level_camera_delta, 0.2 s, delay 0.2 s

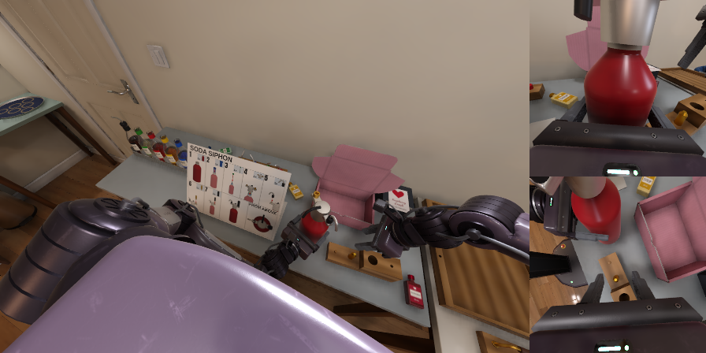R 306 553 186, -26 94 20, 61 0 79, 50. L 179 618 260, 72 17 67, 68 0 -73, 93. Base. Camera 725, 0 79 62, 100 0 0

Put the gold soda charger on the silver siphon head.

R507551480500485500500 L500499500500500500490
